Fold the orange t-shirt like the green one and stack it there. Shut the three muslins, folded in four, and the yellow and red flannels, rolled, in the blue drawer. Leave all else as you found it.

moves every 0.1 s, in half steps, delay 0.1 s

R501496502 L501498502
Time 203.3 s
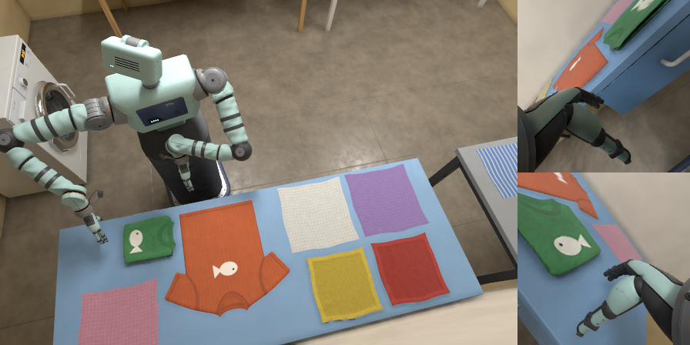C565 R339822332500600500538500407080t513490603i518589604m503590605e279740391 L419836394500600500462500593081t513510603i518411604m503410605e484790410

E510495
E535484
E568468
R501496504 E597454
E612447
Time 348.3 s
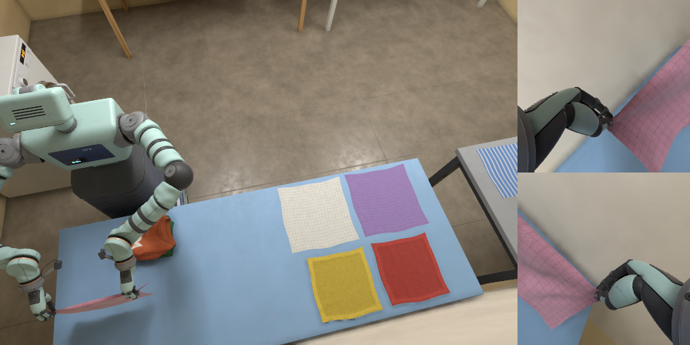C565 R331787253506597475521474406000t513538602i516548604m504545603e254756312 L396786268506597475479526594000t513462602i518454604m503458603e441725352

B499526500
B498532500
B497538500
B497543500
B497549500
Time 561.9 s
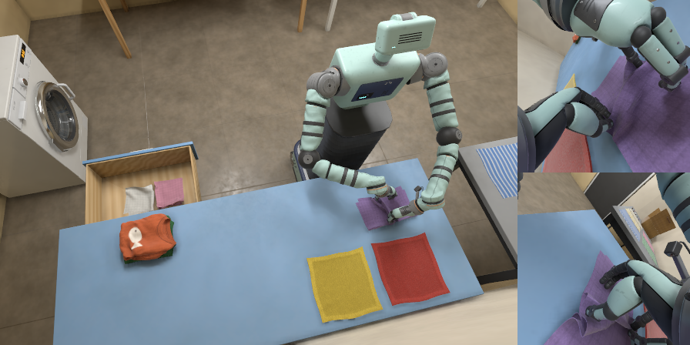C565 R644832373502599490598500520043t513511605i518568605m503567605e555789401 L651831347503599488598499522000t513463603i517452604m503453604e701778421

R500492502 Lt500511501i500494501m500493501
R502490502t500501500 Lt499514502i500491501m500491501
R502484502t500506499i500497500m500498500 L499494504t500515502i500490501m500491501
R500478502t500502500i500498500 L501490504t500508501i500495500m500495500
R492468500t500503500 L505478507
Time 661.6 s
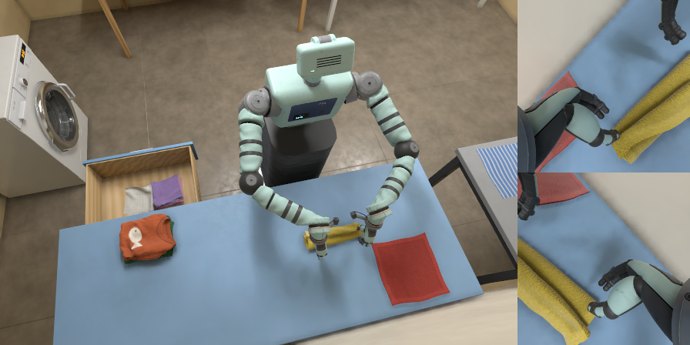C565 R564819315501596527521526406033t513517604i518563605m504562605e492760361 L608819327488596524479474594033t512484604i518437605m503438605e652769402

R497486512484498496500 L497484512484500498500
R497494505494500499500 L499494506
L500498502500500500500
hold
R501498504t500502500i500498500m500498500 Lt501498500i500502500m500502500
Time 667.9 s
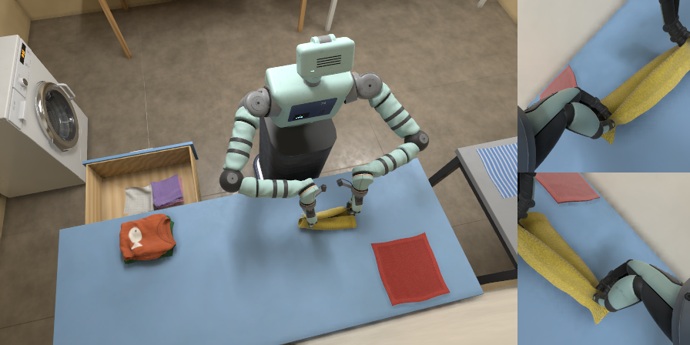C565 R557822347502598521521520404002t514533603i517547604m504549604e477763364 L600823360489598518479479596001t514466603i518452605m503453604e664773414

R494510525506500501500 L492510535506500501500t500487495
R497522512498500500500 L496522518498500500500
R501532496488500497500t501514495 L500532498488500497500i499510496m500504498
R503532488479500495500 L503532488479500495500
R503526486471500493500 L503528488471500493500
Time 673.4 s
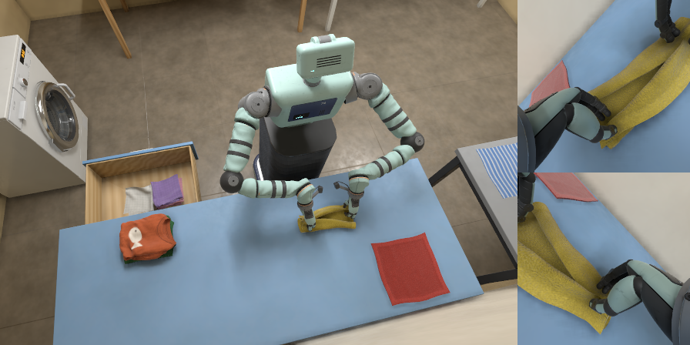C565 R558832344506600506522504403017t513524604i518553605m504555605e477771367 L600833358489598518479480596015t513473604i518447605m503444605e662779415

R498502508498500500500t499498500i500503500m500502500 L499500506496500499500t499508501i500495501m500498501
R498500508498500500500t499494501i500508501m500504501 L498500508494500499500t499508500i500495500m500496500
R498500508t499493501e500498498 L498500510494500499500t500507500i500495500
R498500508t499491501i500510501m500506501e502496498 L498500510494500499500t500508500i500493500m500494500
R498500508i500507501 L498500508494500499500t500506500i500494500m500495501
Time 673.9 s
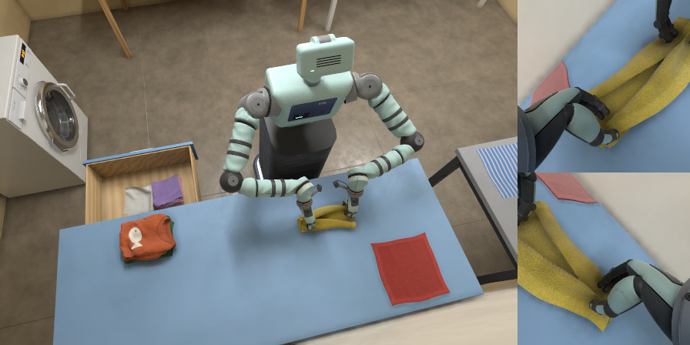C565 R558832346506600504522503403027t512519604i518558605m503559605e476771367 L600833360490599514479484596031t513483604i518440605m503440605e663780417

R498500508498500500500t500493500i500511500m500508500 L498500508496500499500i500492500m500493501
R498502508496500499500t500499500i500507500m500505500 L498500510496500499500t500501500i500493500m500493501
R498502508494500499500t501496500i500511500m500508500 L498502508494500499500t500502500i500491499m500491500
R498502508494500499500t500498500i500507500 L498502508492500498500m500492500
R498502508494500499500t500494500i501510500m500509500 L498502508492500498500t500503500i500492499m500491500
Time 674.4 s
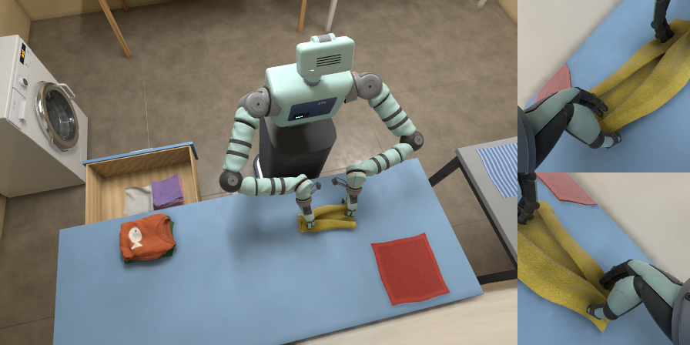C565 R557833347507600500522498403043t513513605i517569605m504568605e476772367 L600833361491599508479490597044t512488604i518430604m503432605e663781418

R498502508496500499500t500497500i501507500m500506500 L498502508492500498500t500503500i500494500m500492501
R498502508496500499500t500494500i501509499m500508500 L498502508492500498500t500505500i500494500m500492500
R499502506496500499500 L498502508494500499500m500493501
R499502506496500499500t500494500i500507499m499507500 L498502508494500499500t501505500i500495500m500492500
R498502508 L500502508494500499500m500494501
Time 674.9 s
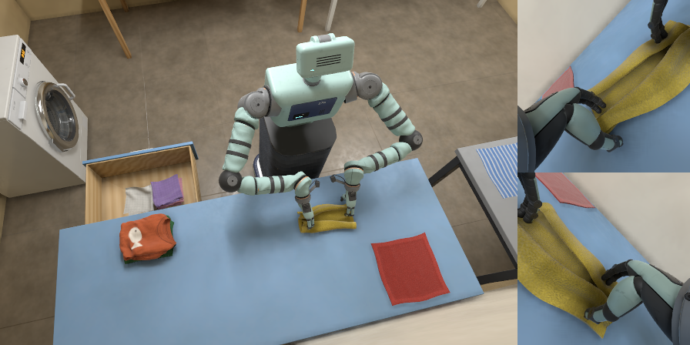C565 R557833349508600495522494403058t512507605i518578604m504578605e475774368 L599834363493600502478497598057t512493604i518423604m503424605e664783420

R496502507t500494500i500506500m499506500 L500502508496500499500t500505500i500499501m500492501
R497500505t501494500 L498502508498500500500i500502501
R499500506t501492500i500505500m500504500 L498502508t500505500i500500501m500493500
R498502508t500491499i500504500m500504500 L499502506
R498500508502500500500t500491499i500504500m500504500 L499502506t500505500i500496500m500493500
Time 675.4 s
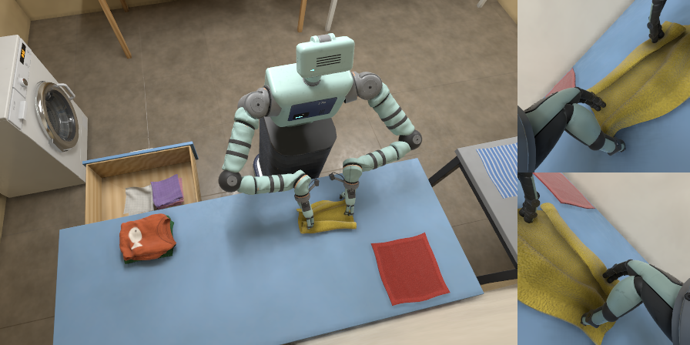C565 R557833350508600495522493403074t513498605i518585605m503585604e475775369 L599834365493600499478500598068t513499604i518421605m504417605e664784421

R498500508t500491498i500504499m500504500 L498502508m500495500
R499500506t500493499m500503501 L498502508t500505500i500494500m500494500
R499500506502500500500t500494498i500503499m500504500 L498502508
R498500508 L498502508t500505500i500494499m500494500
R498500508t500499500i500499501 L498502508
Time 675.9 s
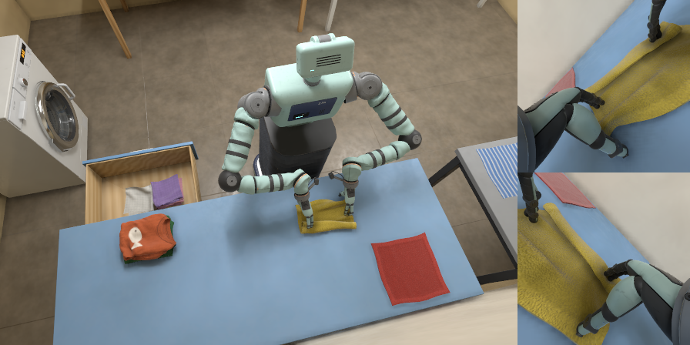C565 R556833352508600496522494403080t513488602i518591603m503590604e475775369 L599834366493600499478500598081t513506604i518413605m504410605e664785422

R498500508502500500500i500499501m500503501 L498500508t500505499i500495498m500495500
Rt500502501i500498501 Li500497499
R499492504 L499492504i500499500
R497482503502500500500t500503501i500497501m500496501 L499484504t500499501i500502501m500502501
R500476502504500501500t500507502i500495502m500494501 L500476502m500505501
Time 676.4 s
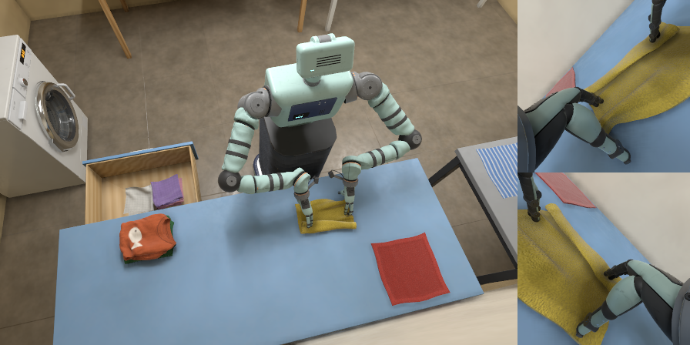C565 R556832353508600497522495403080t513489603i518589604m503593605e474774369 L598833367493600499478499598081t512510603i518411604m504406605e664784422

R500474502506500501500t500514503i500491502m500492500 L500474502m500506501
R500482502t500501500i500501500m500498500 L500482502498500500500m500505500
Rt500496499i500503499
Rm500501500
Rt500496499
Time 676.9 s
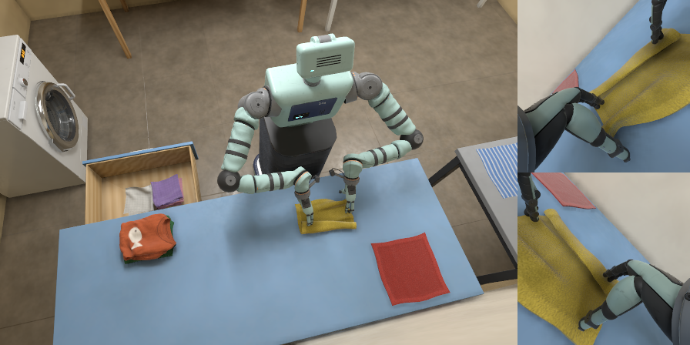C565 R556829353507600500522498403080t513491604i518586605m503587606e474772368 L598829367493600499478500598081t513508604i518413605m504413605e665783422

Ri500501500
hold
R497498503t500502501i500499500m500498500 Lt500496501i500501500m500501500
R495498503 L498498500502500500500t500491502i500504501m500503500
R491498504t500504501i500497501m500497500 L498498498504498501500t500496500i500504500m500505500
R488498506t500507502i500498501m501500500e492492500 L497496497504498501500t500495501i500501500m500502500
R487500505t500501500i500497500m500499500 L497496495506500501500t500501499i500496499m500502500
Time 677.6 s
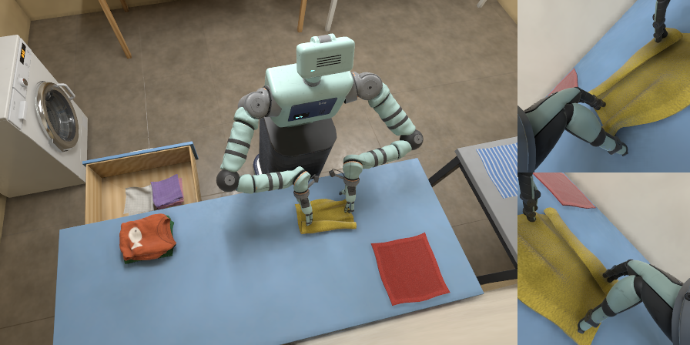C565 R554829353507600500522498403078t513495605i518585606m503585606e473771368 L598829366493600501478497597071t513502605i517420607m504416605e664783421

R486502507t500503500m500496500 L499496494508500502500t500498499i500497498m500505500
R490504510502502500500i500498499 L500498492507500504500t500498499i500503498
R494506509t500503500i500497500m500496500 L500500492509500504500t500496500i500508499m500505500e499488487
R498508508502500500500t500503500i500496500m500496500 L502502492510500502500t500494500i500509499m500505500
R498510508t500503500i500496500m500496500 L501506494508500502500t500494500i500505500m500505500
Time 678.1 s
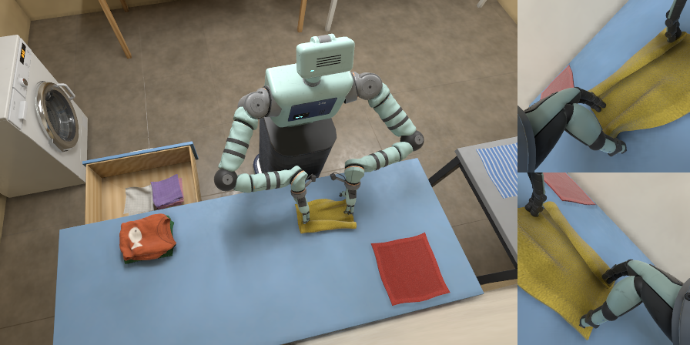C565 R552831355507600501522499402069t513499605i518580606m503581606e471772369 L598830364490599509478489597062t513498604i517425605m504422605e664781418

R499512506t500503500i500497500m500496500 L500508498508500502500m500505500
R499512504t499500500i500499500m500499500 L500510500508500502500t500497500i500503500m500501500
R500510502t500506500i500496500m500497499 L500508500506500501500t500492500i500505500m500503500
R500510502502500500500t500499500i500499500m500499500 L500506502504500501500t500499500i501500500m500501500
R499510504t500506500i500495500m500497500 L500504502504500501500t500499500i500501500
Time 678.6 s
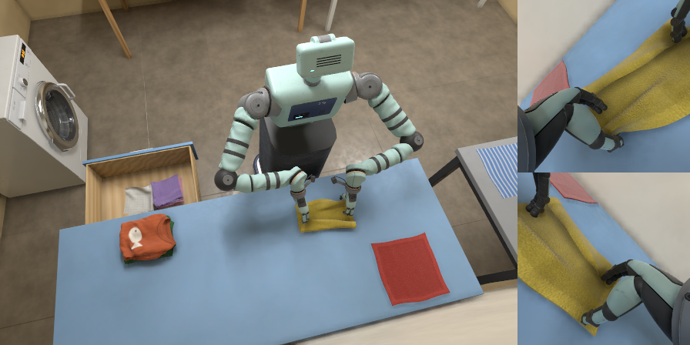C565 R552833355507600500522499402061t513503605i518576605m503578604e471774370 L598833364489598515478483596049t513491604i518430605m504427605e663781417

R497510505t500513500i500490500m500494501 L499504504504500501500i500499500m500503500
R496508507t501518499i500487500m500492501 L499504506504500501500i500501500m500502501
R498508510t501515499i500487500m500491501 L499502506504500501500t500495500i500504500
R497508512t501513498i500486499m500487500 L498502508506500501500t500498500i500503500m500502501
R497508512t500509498i500487499m500487500 L498502508506500501500t500497500i500503500m499505501
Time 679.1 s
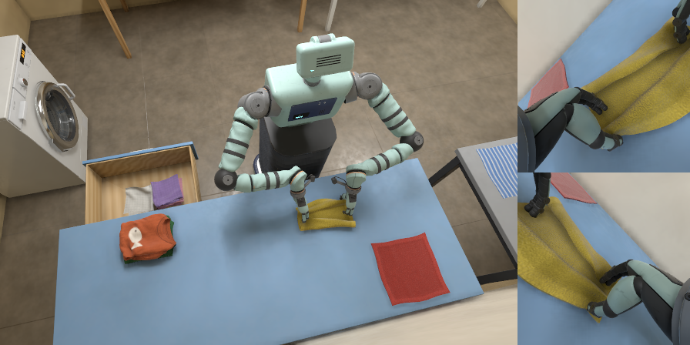C565 R552833356507600499522498402037t514520604i518566605m504573604e471774370 L598833364489598518478480596046t513489604i518432605m504429605e663780417

R497508512t500505499m500488500 L498504508506500501500t500497500i500503500
R497508512t499500499 L498504508506500501500m500505501
R495508511t500498500i500497499 L498502508508500502500t500496500i500504500m500504501
R496508509t499494501i500502500m500498501 L498502508508500502500i500502500m500500501
R496508509t499493501i500504500 L498502508506500501500t500490499i500506499m500502500
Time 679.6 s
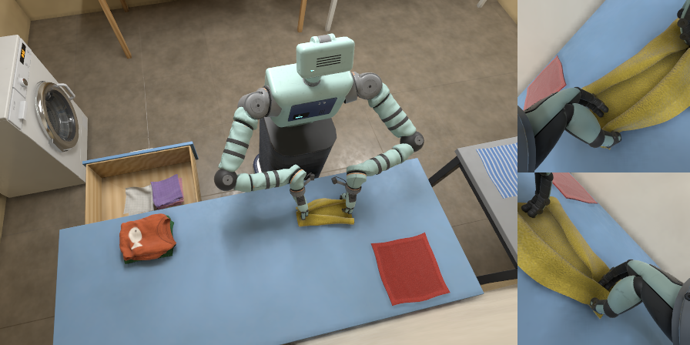C565 R552833358507600500522498402025t513523603i518558604m504563604e470775370 L598833366488597522479476595037t513486604i517436605m504436605e663780416

R497506512t499493501i500504501m500499501 L498502508508500502500t501484497i500510498m500504499
R497506512t500502500i500500501m500501501 L499502506508500502500t501483496i500512498m500506499
R498508510t501511498i500494499m500498500 L499502506508500502500t501486496i500510498m500506499
R498508510t502518496i499489498m500495500 L499500506508500502500i500507499m500505500
R497506512t501516496i499489498 L499498506508500502500t500494499i500505499m500505500
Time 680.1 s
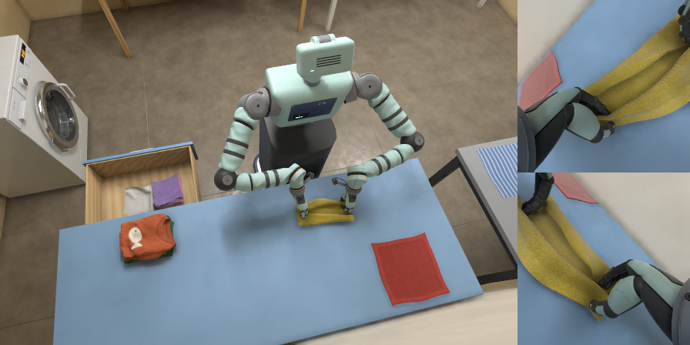C565 R551833359507600500522498402021t513527603i518558604m504564604e470775370 L598833367486595528479469593009t514468601i518449603m504443603e662779416

R495506511i499491498m500495500 L499498506t500495499i500505499m500504500
R496506509t500506498i500493498m500495500 L499496506498500500500t500494499i500505499m500504500
R496506509t500504499i500494498 L498494508492500498500t500494498i500506499m500504500
R497506512t500504499i500494499m500496500 L498494508488500497500t500493498
R497504512t500505499 L498496508486500497500i499507498m500504500
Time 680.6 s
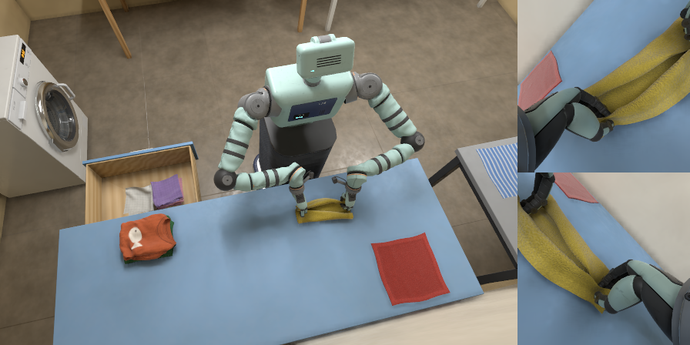C565 R551833361507600500522499402007t514535601i517551603m504558603e470776371 L597832368487596525479473594005t514466601i518451604m504448604e663779417

R498504510i500494499m500496501 L498496508484500496500t501492498i499507498
R498504510t500506498i500493498m500496500 L498494510482500496500i499508497m500504499
R498504510m500496500 L498494510479500495500t501491497
R496506507t500507498i500492498m500496500 L496494507481500496500t501491497i500509497m500504499
hold
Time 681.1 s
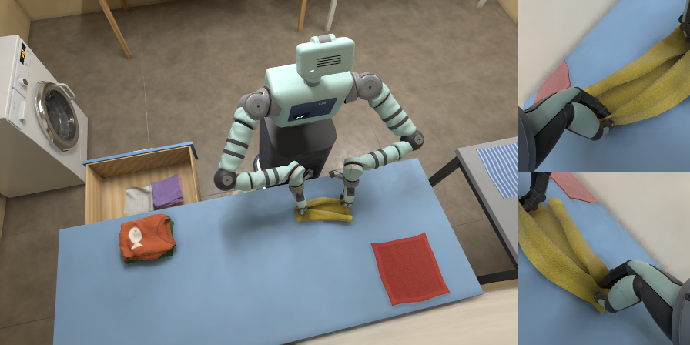C565 R551833362507600501522499402005t514535601i518551604m504556603e470776371 L597832369491599508478490597003t514466602i517450604m504449604e664782420

Lt501491497
Rt500508497i499491497m500496500 L500498502i499510497
L500498502t501490496m500504498
Lm500505498
Rt501509497 Lt501489496i500510496
Rm500497500
R497500503 L498494502496500499500
R497494503i500490497m500496500 L497488503490500498500
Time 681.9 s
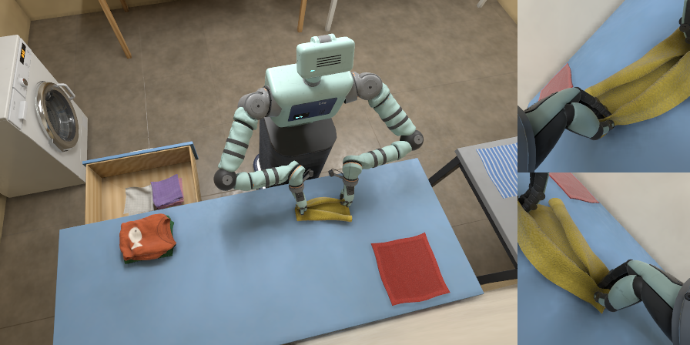C565 R551833362507600501522499402004t514536602i517551605m504554604e470776371 L597832370491599507478491597003t514466602i518451605m504450604e664783420

R500484500t501509496e502484492 L499482504488500497500i499511496
R501472496t501510496 L500478502490500498500
R502464492i499489496m500497499 L500474500492500498500
R502460490 L500470500m500505498
R502468492 L500476500
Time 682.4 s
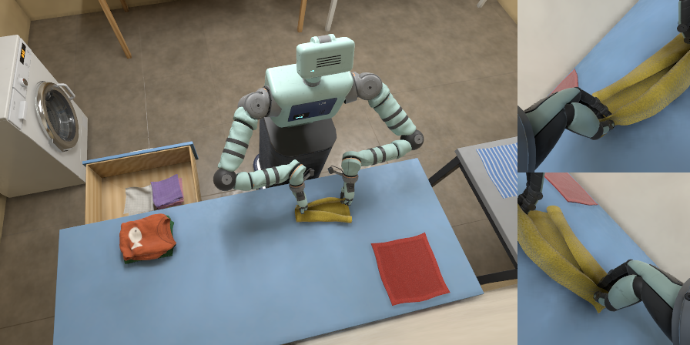C565 R551827361507600501522500402002t514536602i517550605m504551604e470771369 L597826369493600499478500598003t514466603i518451605m504450605e665781420

hold
R500494500
Lt501488496
hold
R500498502
R500492500498500500500 L500492500498500500500m500506498
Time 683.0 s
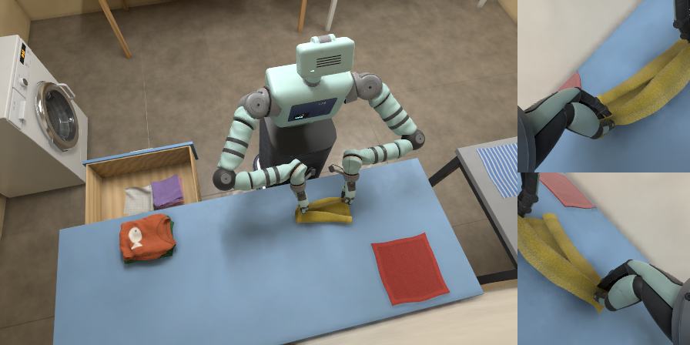C565 R551824360507600502522500402002t514536602i517550605m504551604e470770368 L597825369493600499478500598003t514466603i518451605m503450605e665781420

R501482494496500499500 L501482496496500499500
R503470488494500499500 L502468492494500499500
R502458482492500498500 L505456487492500498500t501488495i499512496
R503452480492500498500 L506450483490500498500e503472486
R504448481490500498500 L504448482490500498500
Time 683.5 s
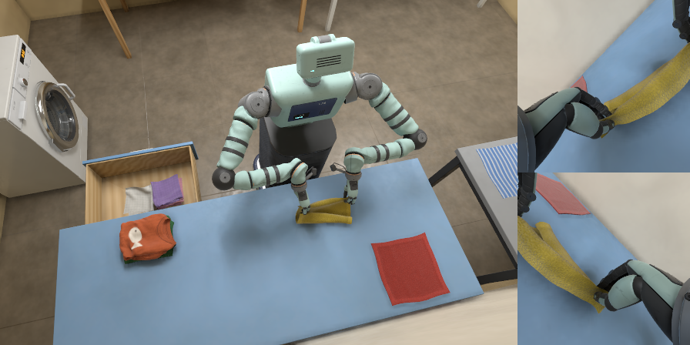C565 R552816355508600496522494403002t514536602i517550605m504551604e470765367 L598816366494600493478506597003t514466603i518451606m503450605e666776418

R504448481488500497500 L504448482488500497500t501487495
R504448481488500497500 L504448482488498497500
R504448482488500497500t501511496e501470494 L504450482488500497500i498512495m501506497
R504448482486500499500e501470494 L504448482486500497500
R504448482486500497500e501474496 L504448484486500497500
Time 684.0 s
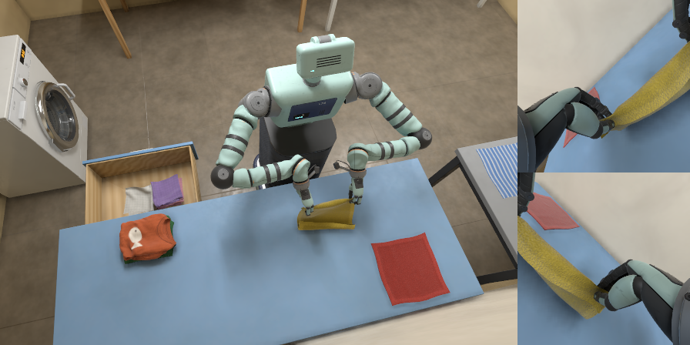C565 R553802349510598485522483404002t513536602i517550605m504551604e470757366 L599802360497598482478517596003t514466603i517451606m504450605e666770415

R504448484486500497500 L504448484486500497500
R503448486486500497500i500488496m500497499 L504446484486500497500i500513495
R503446488486500497500 L503446488486500497500
R502446490486500497500 L502446490484500496500
R502444492484500496500 L502446492484500496500
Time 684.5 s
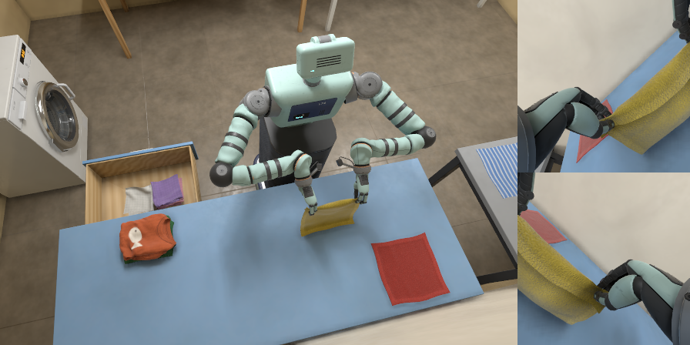C565 R554788345513595473521470407002t514536603i517550605m504551604e470751365 L601788355500595469479530593003t514466603i518451606m504450605e667764413

R501450494486500497500 L499450494486500497500
R501462496490500498500 L501460496490500498500
R500476498494500499500 L500476498494500499500
R500488500496500499500 L500488500
Rt501511495
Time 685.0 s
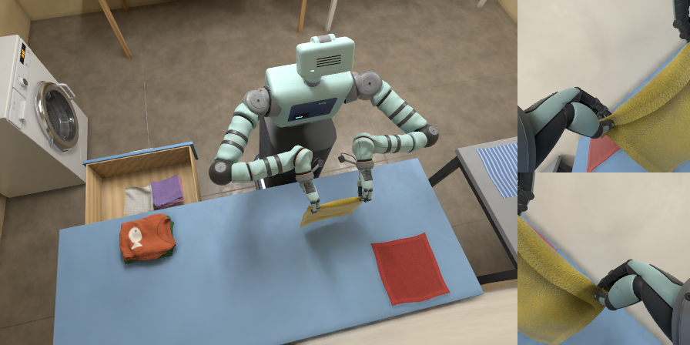C565 R555780343515592465520462410002t514536602i517550605m504551604e470748365 L601779353501592462480538590003t514466603i518451606m504450605e667761412

hold
hold
hold
hold
hold
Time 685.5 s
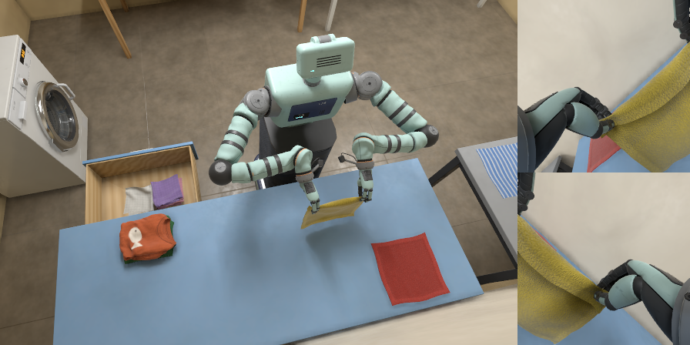C565 R555780343515592465520462410002t514536602i517550605m504551604e470748365 L601779353501592462479537590003t514466603i518451606m504450605e667761412

hold
hold
hold
hold
hold
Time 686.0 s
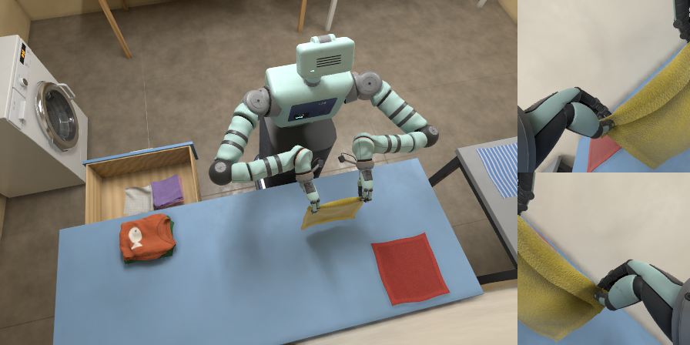C565 R555780343515592465520462410002t514536602i517550605m504551604e470748365 L601779353501592462479537590003t514466603i518451606m504450605e667761412

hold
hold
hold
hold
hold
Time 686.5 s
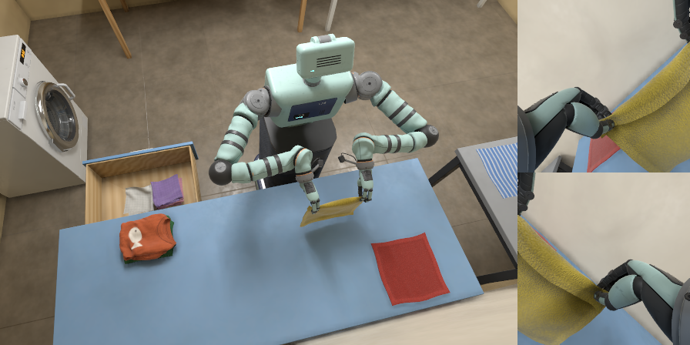C565 R555780343515592465520462410002t514536602i517550605m504551604e470748365 L601779353501592462479537590003t514466603i518451606m504450605e667761412

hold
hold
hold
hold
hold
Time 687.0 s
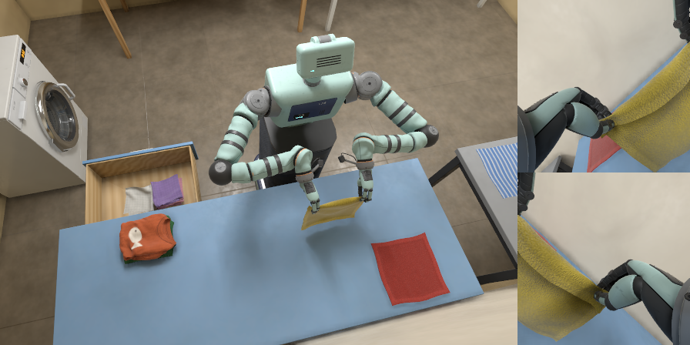C565 R555780343515592465520462410002t514536602i517550605m504551604e470748365 L601779353501592462479537590003t514466603i518451606m504450605e667761412

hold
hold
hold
B500502500
B499510500
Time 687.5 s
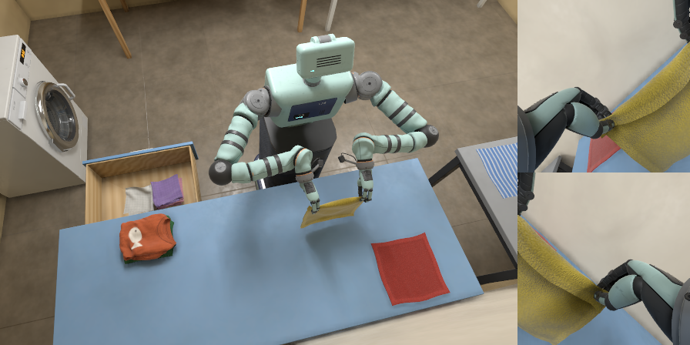C565 R555780343515592465520462410002t514536602i517550605m504551604e470748365 L601779353501592462480537590003t514466603i518451606m504450605e667761412

B498522500
B497534500
B496544500
R513494507 B496552500
B495558501
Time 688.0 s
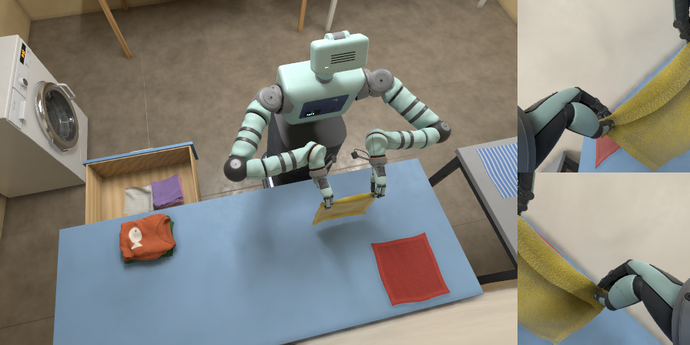C565 R574780349515592465520462410002t514536602i517550605m504551604e489748371 L620779360501592462479538590003t514466603i518451606m504450605e686761418

L498498502 B495562501
B495563500
B495562500
B494559500
B495554500
